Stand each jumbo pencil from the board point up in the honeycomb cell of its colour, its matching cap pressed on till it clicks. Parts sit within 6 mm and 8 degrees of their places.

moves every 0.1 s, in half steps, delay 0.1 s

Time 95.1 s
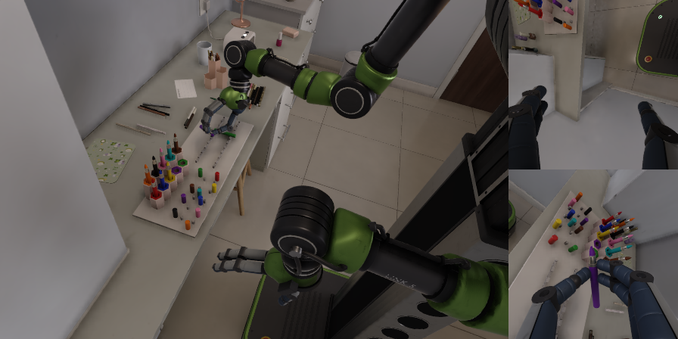C548 R485662427438556445429430508007t500489645i512513647m488512647e577607411 L517646308455588514584547473126t500575645i512426647m488426647e609590279

R479476442423574515500
R476478442423574515500
R476482442423574515500
R475484444423574515500
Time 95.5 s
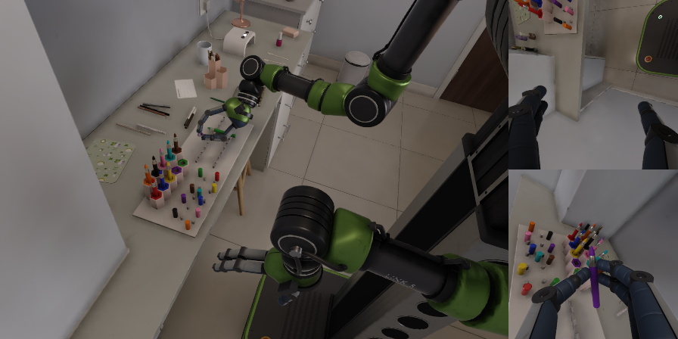C548 R480657418413527459451442565007t500489645i512513647m488512647e585608404 L517646308455588514584547473126t500575645i512426647m488426647e609590279

R474488445423574515500
R471490448423574515500
R470494450423574515500
R463500451426572515500
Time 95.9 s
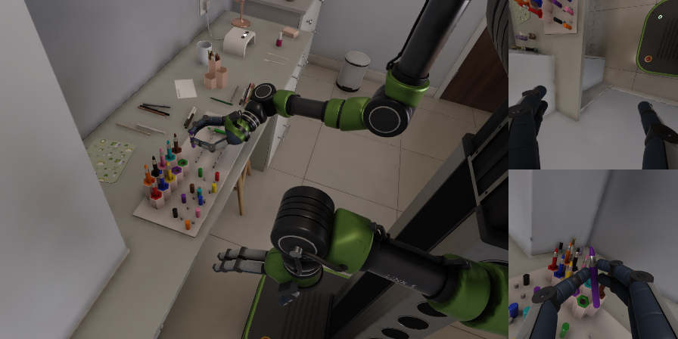C548 R475655411402510484482468593007t500489645i512513647m488512647e595608398 L517646308455588514584547473126t500575645i512426647m488426647e609590279

R457506455433568513500
R451516465450550509500
R450522475468532504500
R461518487
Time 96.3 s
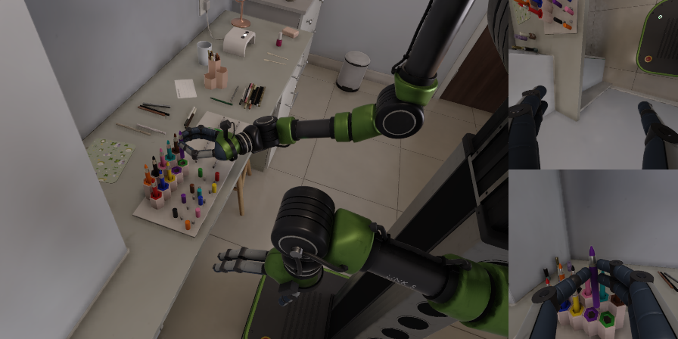C548 R468656406401504512512497599007t500489645i512513647m488512647e596608399 L517646308455588515584547473126t500575645i512426647m488426647e609590279

hold
hold
hold
hold
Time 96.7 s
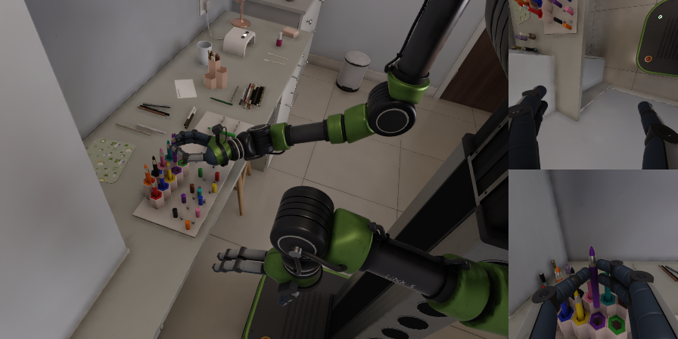C548 R465657406401504515515500599007t500489645i512513647m488512647e593608400 L517646308455588514584547473126t500575645i512426647m488426647e609590279

hold
R500522497501500498500
R498542496503500497500t500510496i500490496m500490496
R498560496
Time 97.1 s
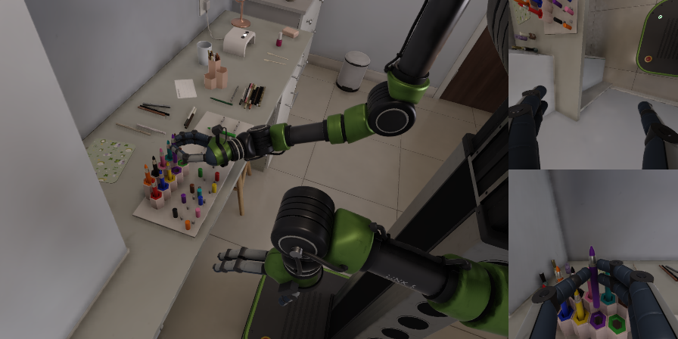C548 R465661405401505515515499599007t500488645i512513647m488512647e592608401 L517646308455588515584547473126t500575645i512426647m488426647e609590279

R500566497
R501568498
R504570498
R504562498
